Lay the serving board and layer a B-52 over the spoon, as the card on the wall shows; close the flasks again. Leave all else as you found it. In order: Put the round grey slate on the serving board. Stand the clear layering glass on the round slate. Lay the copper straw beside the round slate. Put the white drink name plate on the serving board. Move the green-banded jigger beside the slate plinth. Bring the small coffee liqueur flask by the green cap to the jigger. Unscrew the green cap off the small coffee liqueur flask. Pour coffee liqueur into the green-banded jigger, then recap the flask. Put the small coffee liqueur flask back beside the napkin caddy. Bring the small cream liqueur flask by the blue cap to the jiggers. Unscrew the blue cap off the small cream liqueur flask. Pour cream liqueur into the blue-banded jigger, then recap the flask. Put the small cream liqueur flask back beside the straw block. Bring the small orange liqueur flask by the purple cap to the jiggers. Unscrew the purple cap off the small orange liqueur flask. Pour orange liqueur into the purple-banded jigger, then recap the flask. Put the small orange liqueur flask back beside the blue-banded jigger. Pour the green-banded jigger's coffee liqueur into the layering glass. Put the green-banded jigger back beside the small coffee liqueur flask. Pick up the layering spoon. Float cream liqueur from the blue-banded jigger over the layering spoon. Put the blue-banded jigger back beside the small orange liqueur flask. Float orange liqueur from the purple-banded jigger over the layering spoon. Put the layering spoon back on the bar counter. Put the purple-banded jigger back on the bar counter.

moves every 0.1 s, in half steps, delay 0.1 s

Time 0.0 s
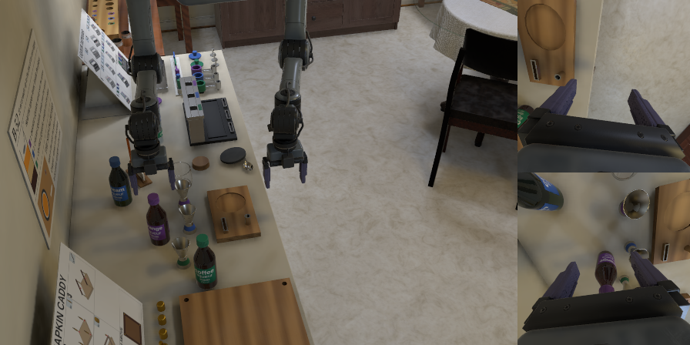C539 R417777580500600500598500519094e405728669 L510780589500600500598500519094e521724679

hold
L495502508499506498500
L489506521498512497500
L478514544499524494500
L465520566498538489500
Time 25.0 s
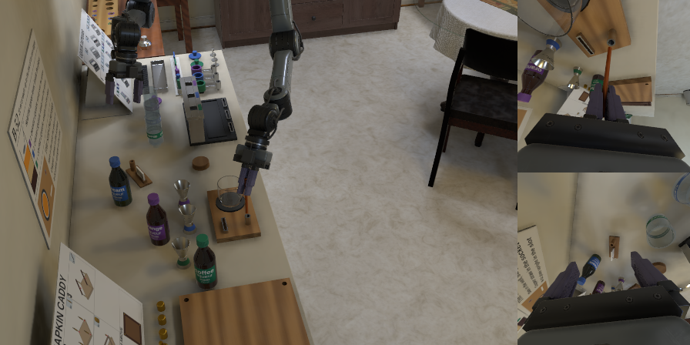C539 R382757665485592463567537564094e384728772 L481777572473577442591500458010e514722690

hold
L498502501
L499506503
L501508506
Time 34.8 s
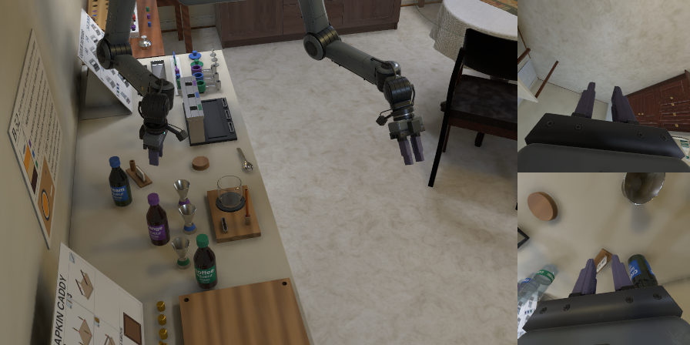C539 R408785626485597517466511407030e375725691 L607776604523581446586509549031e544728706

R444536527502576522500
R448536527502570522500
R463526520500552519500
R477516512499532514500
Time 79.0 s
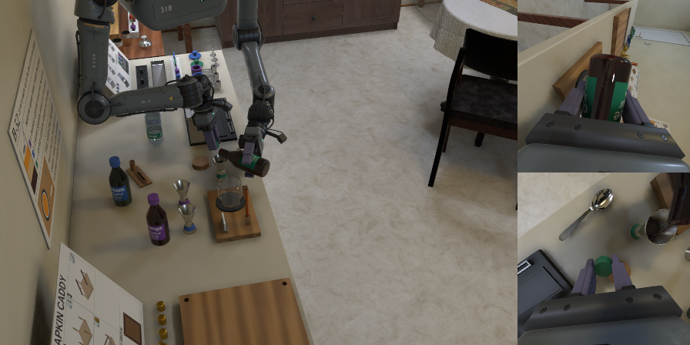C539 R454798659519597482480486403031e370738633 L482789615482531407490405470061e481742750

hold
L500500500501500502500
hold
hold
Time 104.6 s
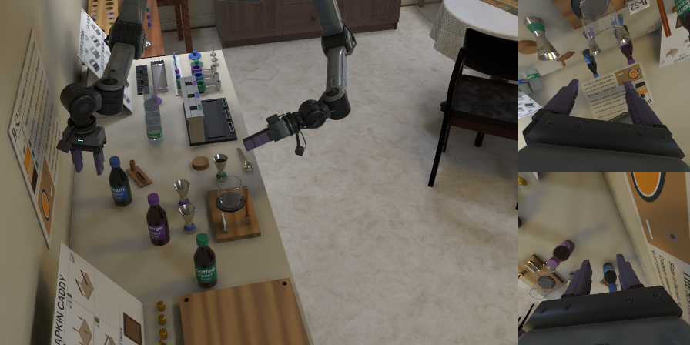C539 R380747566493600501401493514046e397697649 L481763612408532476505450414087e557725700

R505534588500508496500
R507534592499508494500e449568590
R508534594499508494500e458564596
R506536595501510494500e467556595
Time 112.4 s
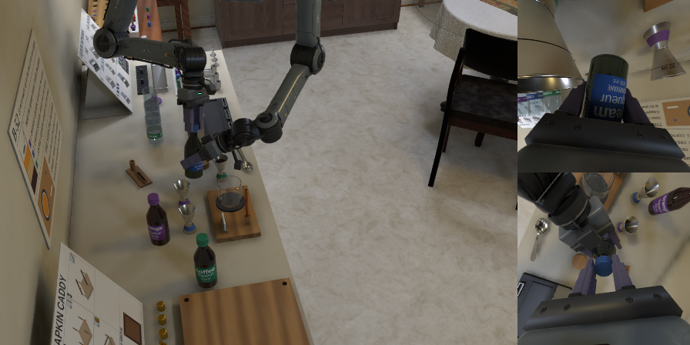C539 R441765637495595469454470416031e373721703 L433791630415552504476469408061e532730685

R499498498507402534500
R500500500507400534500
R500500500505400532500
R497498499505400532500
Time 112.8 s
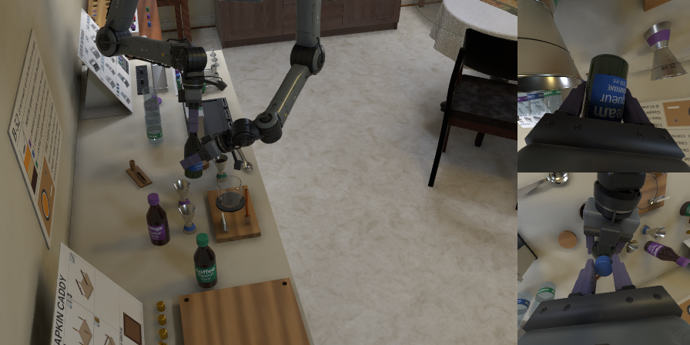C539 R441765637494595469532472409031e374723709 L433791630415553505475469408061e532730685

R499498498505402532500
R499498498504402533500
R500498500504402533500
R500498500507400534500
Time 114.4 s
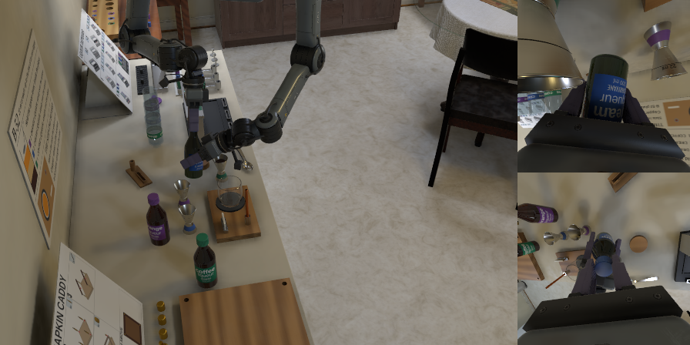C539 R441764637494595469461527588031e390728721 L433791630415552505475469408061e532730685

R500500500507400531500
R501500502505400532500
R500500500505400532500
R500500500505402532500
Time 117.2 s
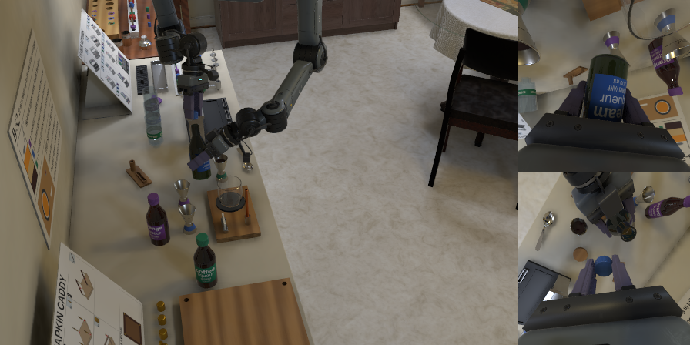C539 R441755640494595469449470420031e417729728 L441778609422561484491464407061e534730684

R484528458497518488500 L516476401486494473500e486494438
R473542441497526480500 L515488399485496472500e487490428
R472548431495532477500 L518504402484498470500
R468548426494534475500 L516518408484500470500
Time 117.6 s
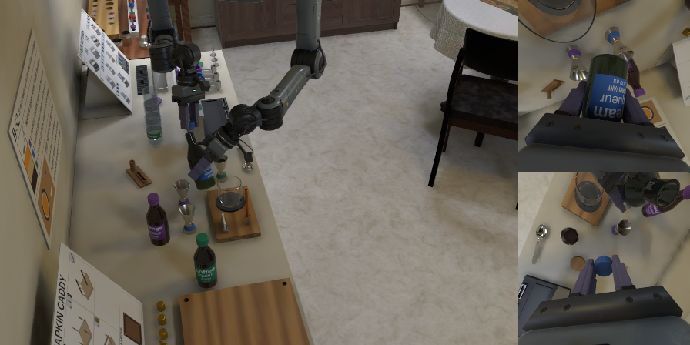C539 R437763629500594467433476430031e405730719 L445774588437573473486456411061e531728669

R463548424496536474500 L515532413484504470500
R464548426498538473500e419484460 L516542420484504470500
R465550428496536474500e443484472 L518556426484504470500
R466552429495534477500e462488476 L517566428484506470500
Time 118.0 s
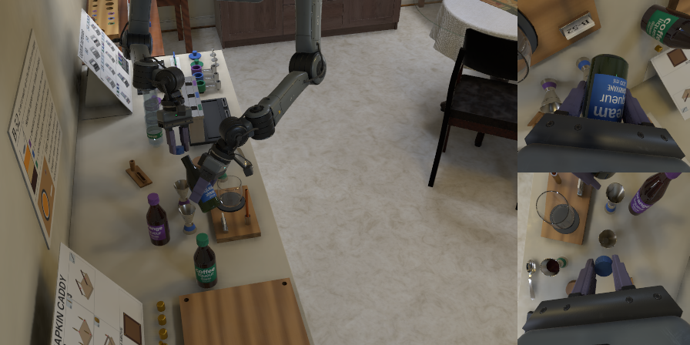C539 R430774613508593464413489452031e387727708 L449783569455582465473450417061e529723653

R465554432495532480500e480492475 L517568436483506473500
R472552440496528482500e493494476 L517566443485506476500
R479540459497518488500e500496481 L514552461490506483500
R487524475497510495500e502498487 L507530477493504488500
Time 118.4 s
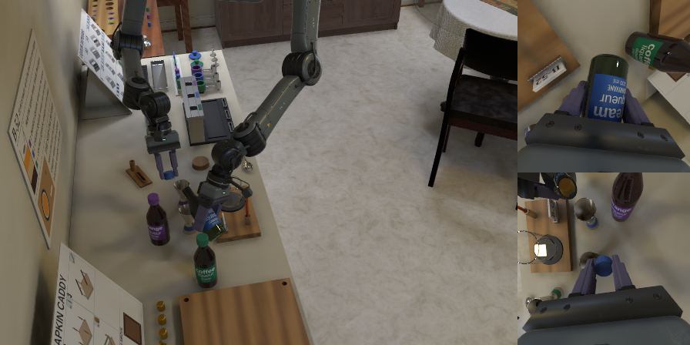C539 R423785599513590459404502473031e385726703 L453798555469585458460448425061e521715641

R496512490499506498500 L503516493
R499504498
hold
hold
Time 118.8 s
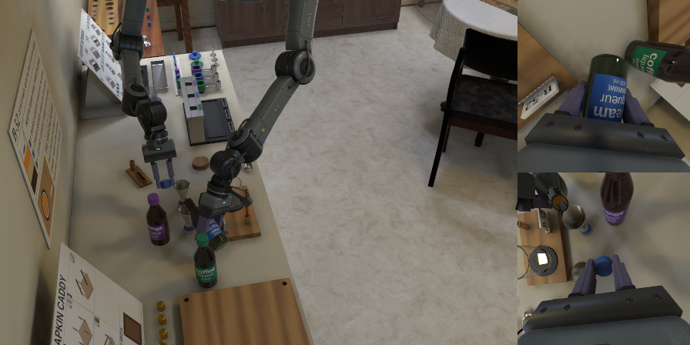C539 R422788597513590458403503476031e385726702 L453801553472585456457448426061e520715640

L500498500
hold
L501498497496500498500
L503496493491500494500
L505492492487500490500
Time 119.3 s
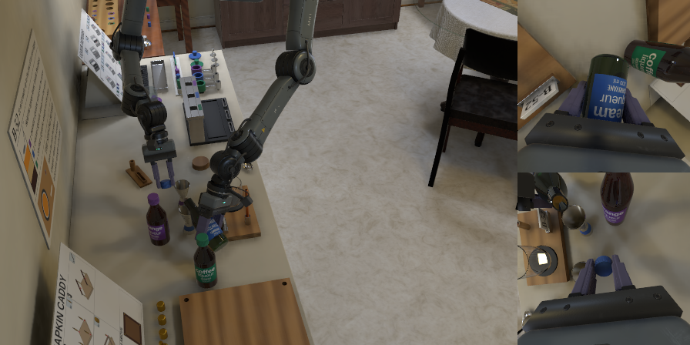C539 R422788597513590458403503476031e385726702 L453801553473585455456447427061e520715641

L506490491483500484500
L507488493482500483500
L506482494482500485500
L506482494483500487500
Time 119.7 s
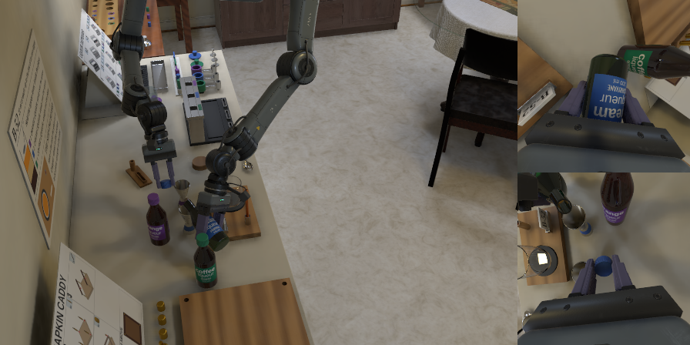C539 R422788597513590458403503476031e385726702 L455798551483581444450444434061e521715641

L504482495485500488500
L501484494488500488500
L502486496490500492500
L502490499492500495500
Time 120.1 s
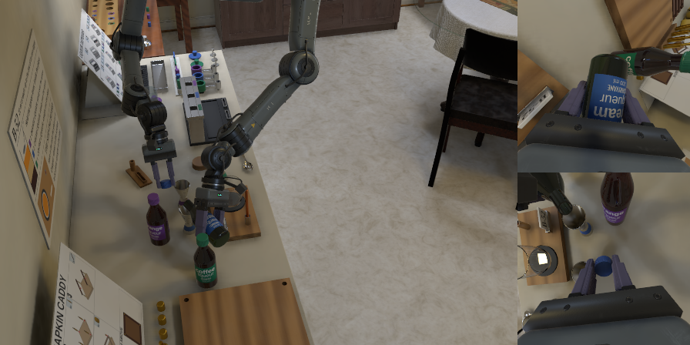C539 R422788597513590458403503476031e385726702 L456795550490576436445442440061e522715641

L502494499495498496500
L499494498
L499496498499500498500
L502498499
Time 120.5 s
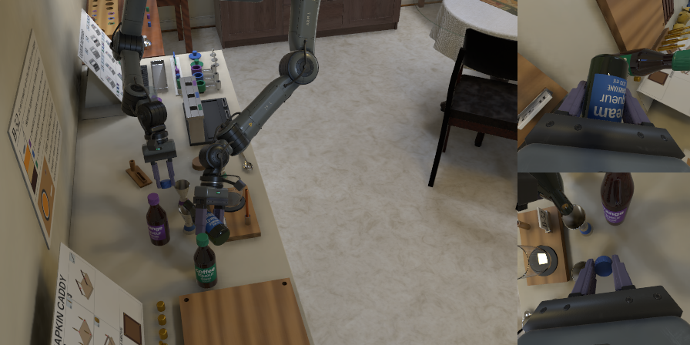C539 R422788597513590458403503476031e385726702 L456794550492574434444442442061e522715641

hold
hold
hold
hold
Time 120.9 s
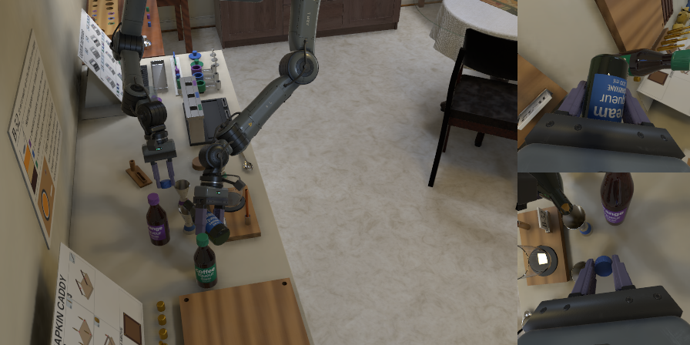C539 R422788597513590458403503476031e385726702 L456794550492574434443442442061e522715641

L500496500
L500496500497500499500
hold
L500498500
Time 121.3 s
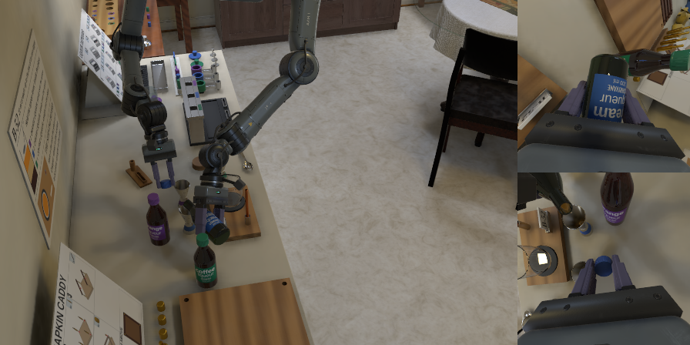C539 R422788597513590458403503476031e385726702 L456793550492574433443441442061e522715641

hold
hold
hold
hold
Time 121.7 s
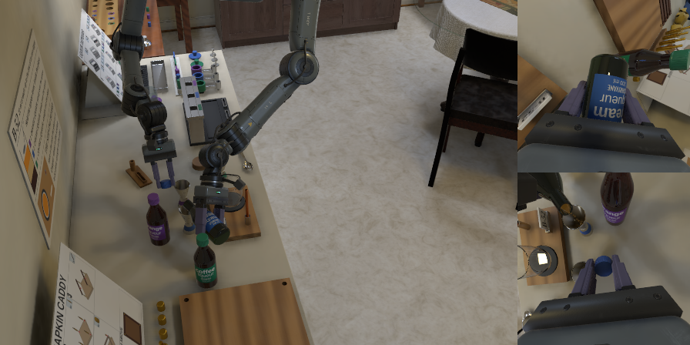C539 R422788597513590458403503476031e385726702 L456793550492574433443441442061e522715641

hold
L499496498499500498500
hold
L499496498499500498500
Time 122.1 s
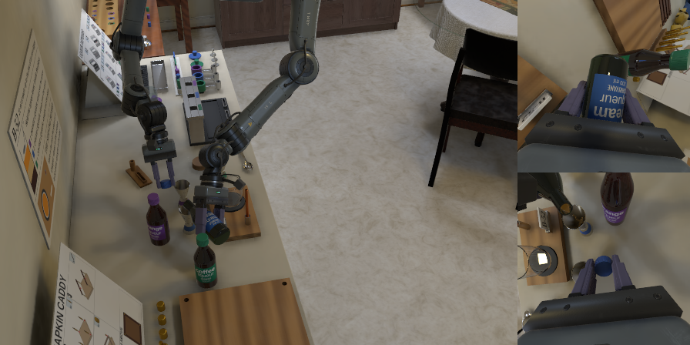C539 R422788597513590458403503476031e385726702 L456793550493573432443442443061e522715641

hold
L500498500
hold
hold
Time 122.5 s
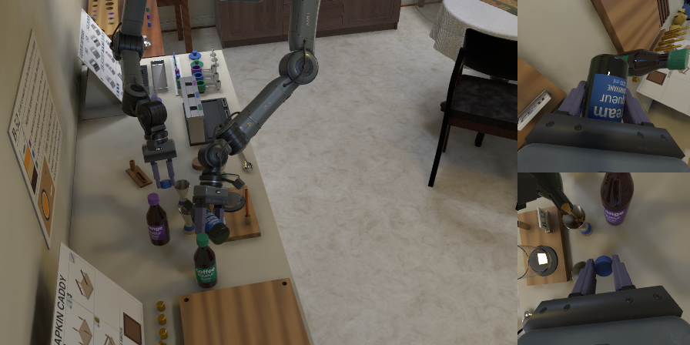C539 R422788597513590458403503476031e385726702 L456793550493573432442442443061e522715641

hold
hold
L500496500497500499500
hold
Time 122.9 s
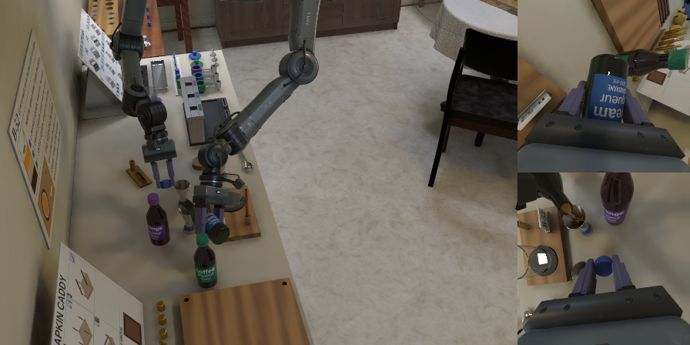C539 R422788597513590458403503476031e385726702 L456793550493573432442442443061e522715641

hold
hold
hold
hold
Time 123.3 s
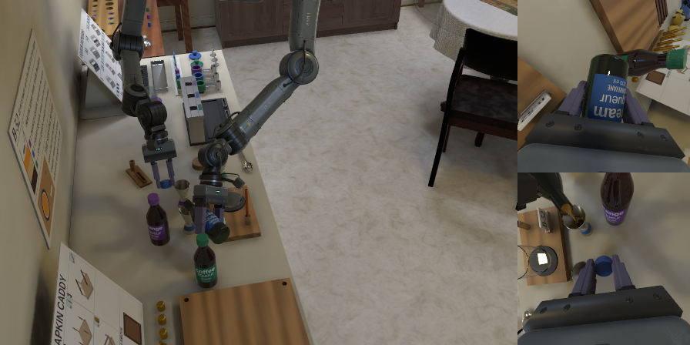C539 R422788597513590458403503476031e385726702 L456793550493572431442441444061e522715641

L500496500499500498500
L500494500498500497500
hold
hold
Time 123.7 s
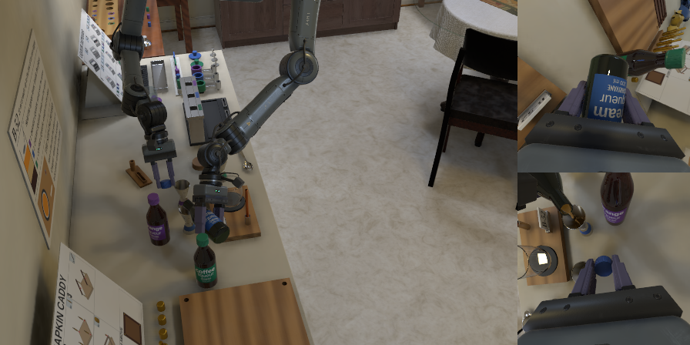C539 R422788597513590458403503476031e385726702 L456792550494572431441442444061e522715641

hold
hold
hold
L500496500497500499500
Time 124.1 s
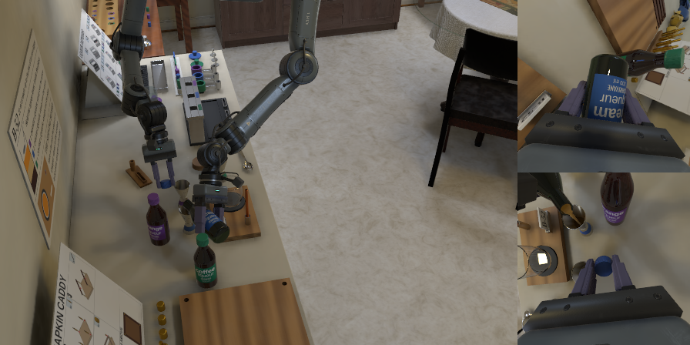C539 R422788597513590458403503476031e385726702 L456792550495572431441442444061e522715641

hold
hold
L501498497
hold
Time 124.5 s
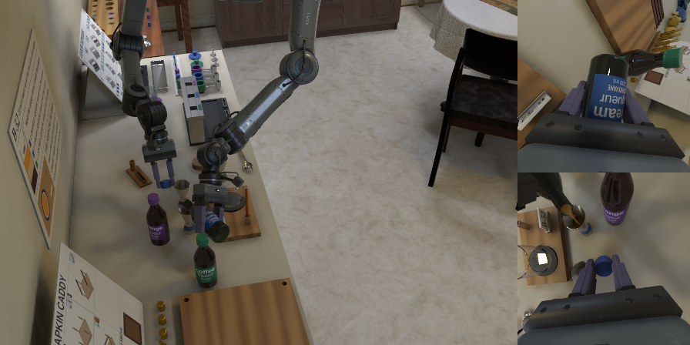C539 R422788597513590458403503476031e385726702 L456792550495571430441441445061e522715641

hold
hold
hold
L498502501503500501500
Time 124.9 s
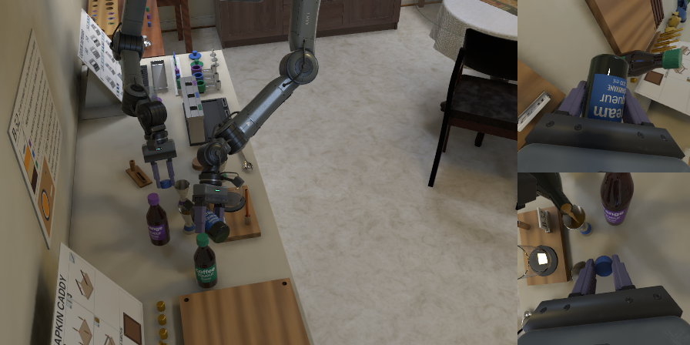C539 R422788597513590458403503476031e385726702 L456792549495571430441441445061e522715640

L499506503505500504500
hold
L502500499501500502500
hold
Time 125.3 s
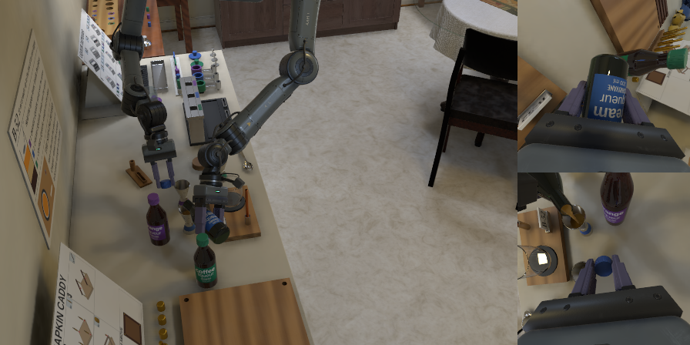C539 R422788597513590458403503476031e385726702 L456793550493573431442441443061e522715641

hold
hold
hold
hold
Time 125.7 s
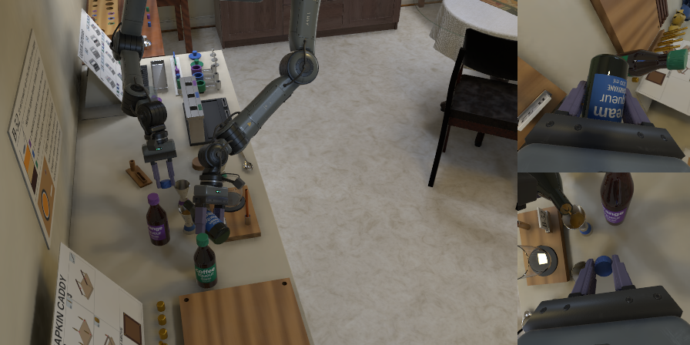C539 R422788597513590458403503476031e385726702 L456793550493573432442441443061e522715641

hold
L500494500499500498500
L500492500495500496500
hold
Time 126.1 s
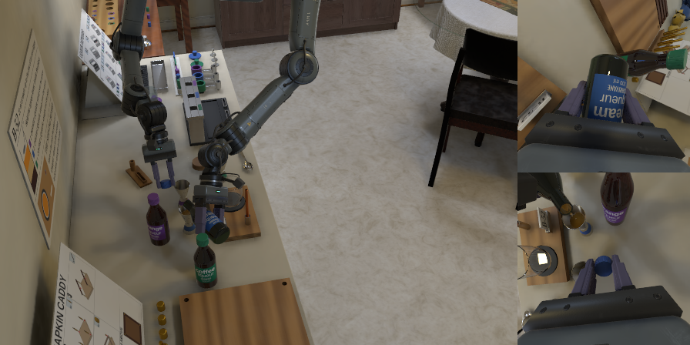C539 R422788597513590458403503476031e385726702 L456792550494572431442441444061e522715641

hold
hold
hold
L500504500505500504500
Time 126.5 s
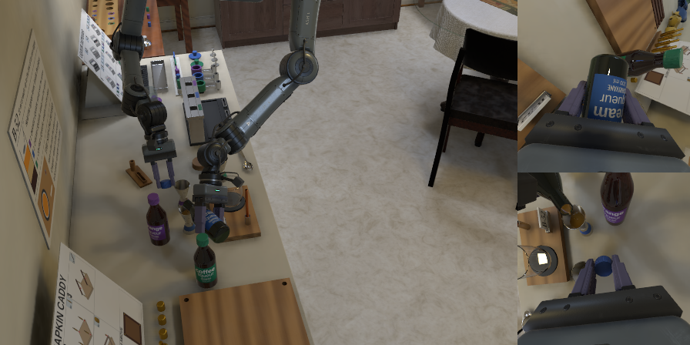C539 R422788597513590458403503476031e385726702 L456792550495571430441441445061e522715641

L498510501510500508500
L497516502515500512500
L496520505519500516500
L496522505520500518500
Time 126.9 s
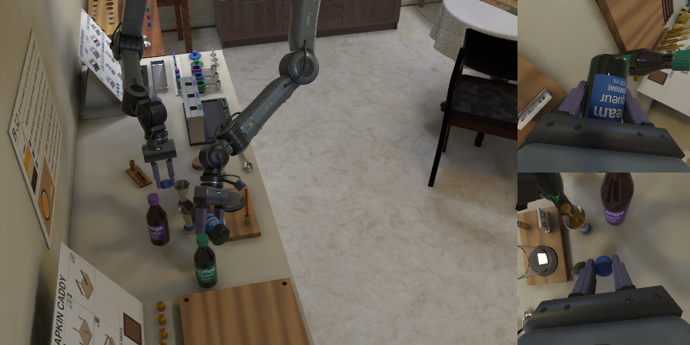C539 R422788597513590458403503476031e385726702 L455795550489576436445442439061e522715641

L496522505519500516500
L496512505511500510500
hold
hold
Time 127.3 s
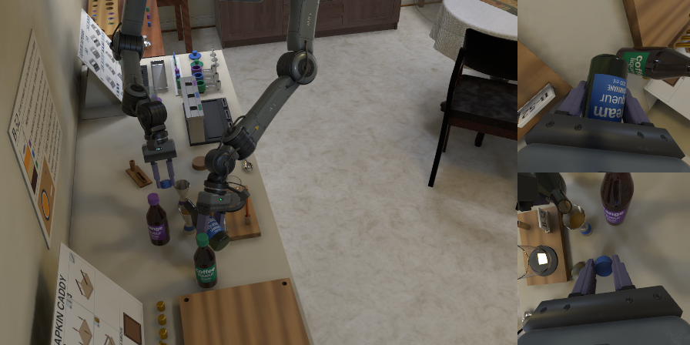C539 R422788597513590458403503476031e385726702 L455799551482582445451444433061e521715641

hold
hold
hold
hold
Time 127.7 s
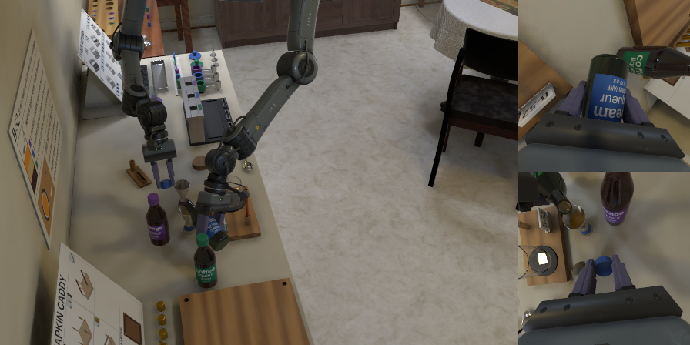C539 R422788597513590458403503476031e385726702 L455799551482581445451444433061e521715641

hold
L501492497495500496500
L504484495489500490500
L504480495484500486500
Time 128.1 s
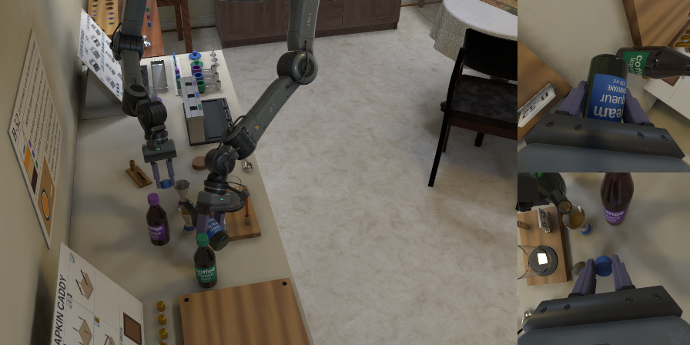C539 R422788597513590458403503476031e385726702 L455798551484580443450443435061e521715641

L504480495484500486500
L502482496487500490500
L502486496489500490500
L503490498493500493500
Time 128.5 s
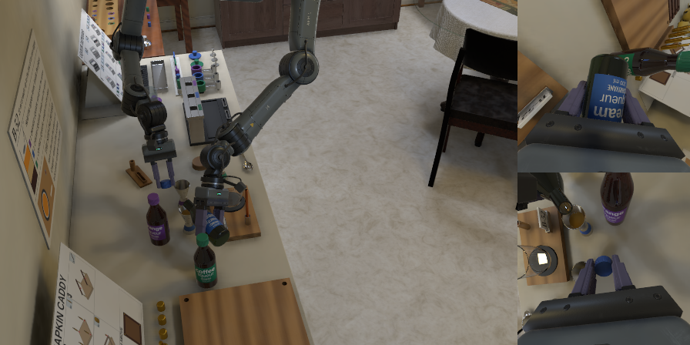C539 R422788597513590458403503476031e385726702 L456794550491575434444442441061e522715641

L501492497495500496500
hold
hold
hold
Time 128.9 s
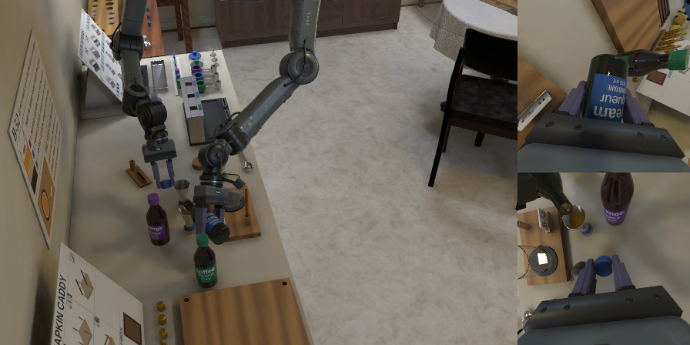C539 R422788597513590458403503476031e385726702 L456793550493573432442442443061e522715641

hold
hold
L500494500496500498500
L500490500494500494500
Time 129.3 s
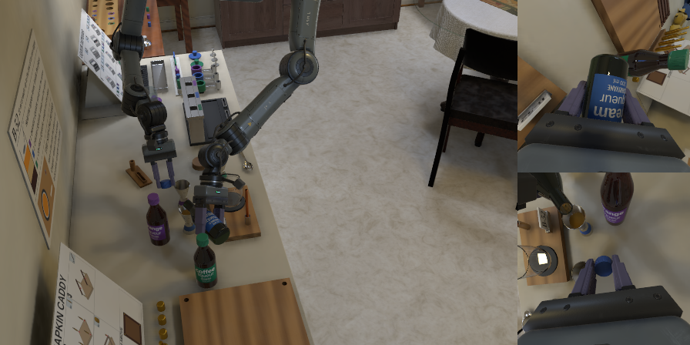C539 R422788597513590458403503476031e385726702 L456793550493573432442442443061e522715641

L500492500495500496500
hold
L500506500505500504500
L500512500510500508500
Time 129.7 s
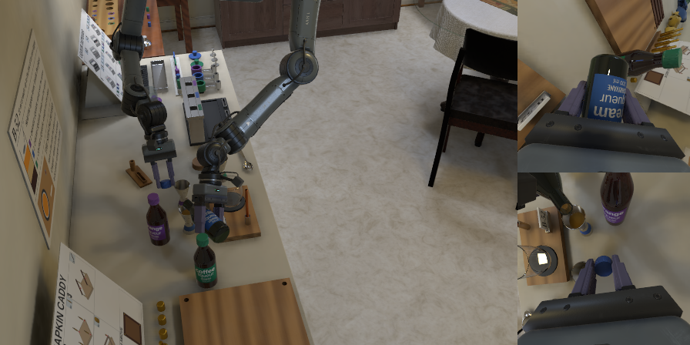C539 R422788597513590458403503476031e385726702 L456792550494571430441441444061e522715641

L498516504515500512500
L496520505519500516500
L496522505520500518500
L496520505519500516500
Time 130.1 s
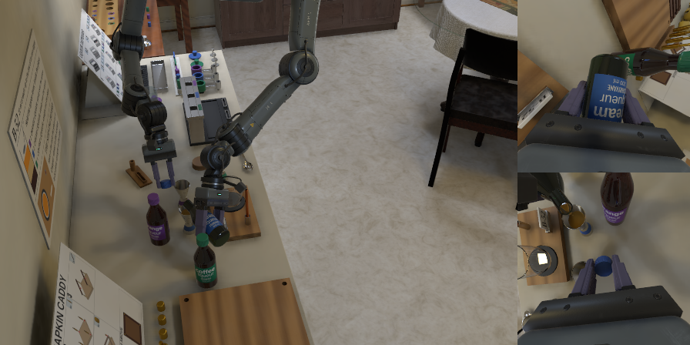C539 R422788597513590458403503476031e385726702 L455796550487579440447443437061e521715641

L496512505511500510500
hold
hold
L500498500500500500500
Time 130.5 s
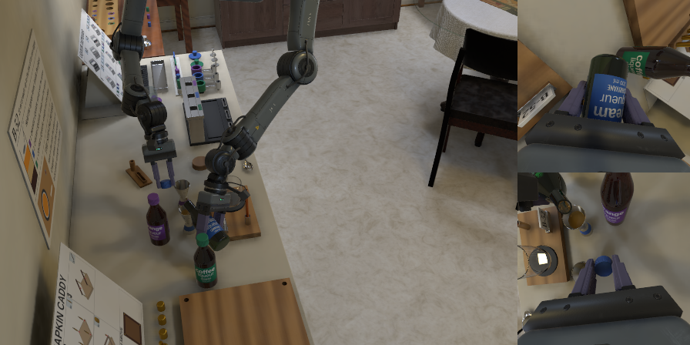C539 R422788597513590458403503476031e385726702 L455799551482582445451444433061e521715641

hold
hold
R505492509499496503500 L498500501505500504500
R511482521500490507500 L495502503510500508500
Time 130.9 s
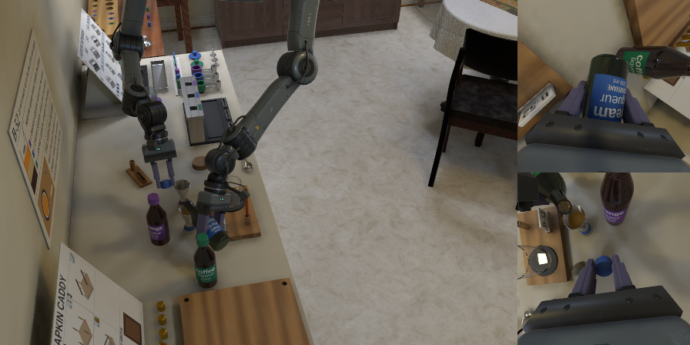C539 R422787597513590458403503476031e385726703 L455799551481582446451444433061e521715641

R520470540501482513500 L493504507516500514500
R526458557503474520500 L486500511520502518500
R532450567502468522500e498502527 L468466517521506522500
R533448569503466524500e511508529 L451432523518508526500
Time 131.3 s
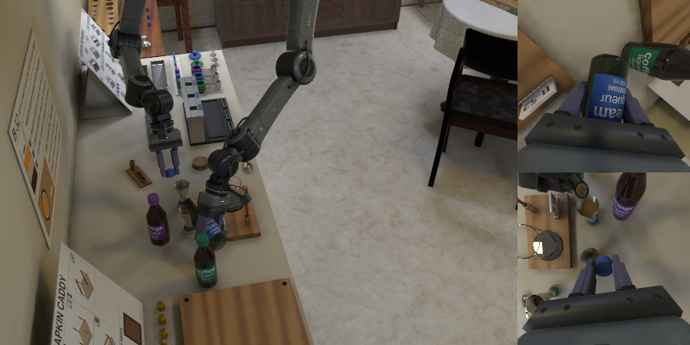C539 R427779607509591460408492461031e382726708 L452799553471585457457448426061e521715641

R534448571505468523500e533512531 L452422537518510526500
R535448572505468523500e564518538 L461428552518512526500
R535446572505466523500e593522548 L474444572518512526500
R534448571507466524500e613518557 L485462587519510528500
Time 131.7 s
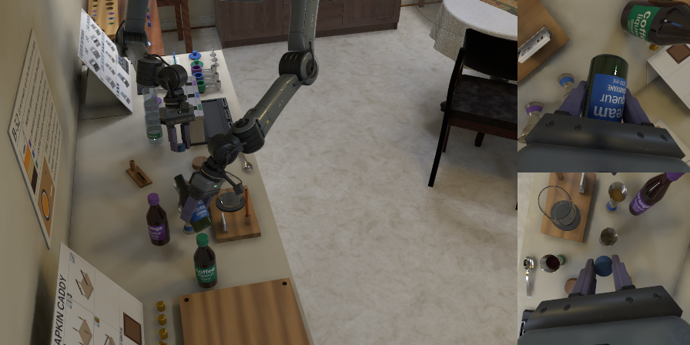C539 R434768623502593464424478439031e394729717 L442783563451582471461450423061e524719646

R531450570507468524500e611506559 L495478599521508527500
R529454562507470519500e587498550 L503494604520508525500
R518464545504478514500e559494534 L504506606518508522500
R513478529504486510500e536496520 L507514606517506520500
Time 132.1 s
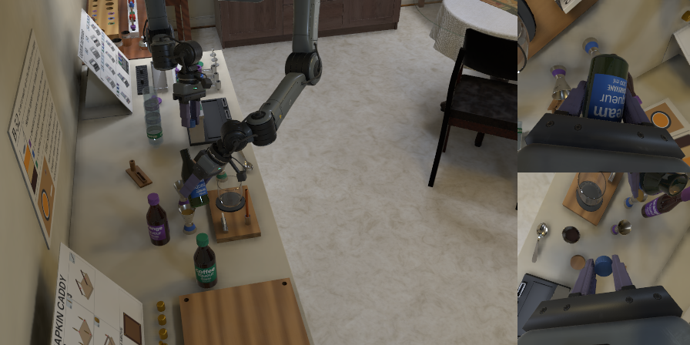C539 R440757637496595468445471422031e413729728 L441779585434574487466455418061e528725660

R507490512e514498508 L506518605517504520500
R502498503 L502524602517504520500
L493526600516502518500e506514571
L486528600515500517500
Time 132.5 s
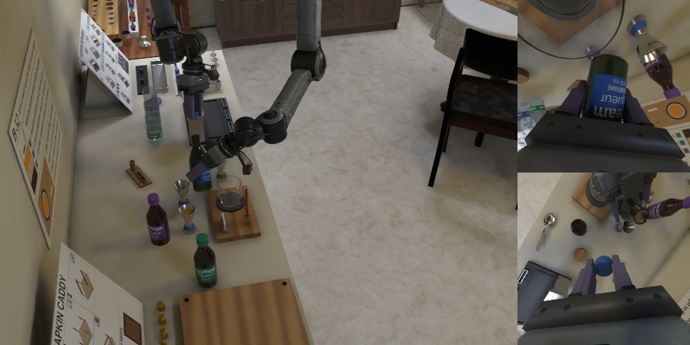C539 R442755640494595468449470419031e415729729 L442784608424565498469461413061e532729675

L473526594515500517500
L465522580514500515500
L466514556510500513500
L476508534507498507500
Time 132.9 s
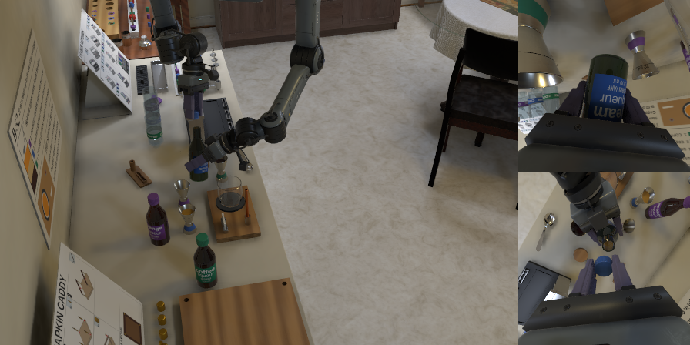C539 R442755640494595468449470419031e415729729 L436790627416555504474467409061e530730686

L488502512
L495500503
hold
hold
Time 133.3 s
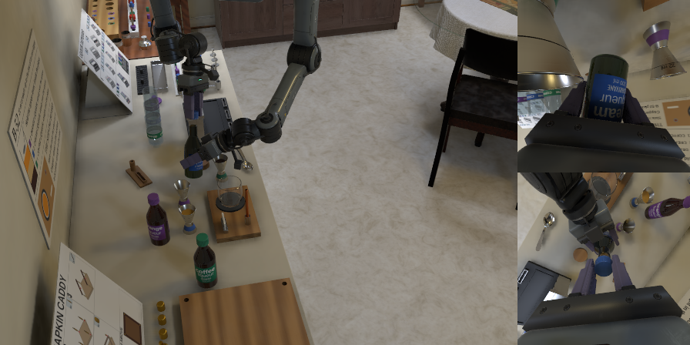C539 R442755640494595468449470419031e415729729 L433790630415553505476469408061e529730687

R499502498497498495500
R497506499494496490500
R493510500488492481500 L500498500
R493512497482490474500
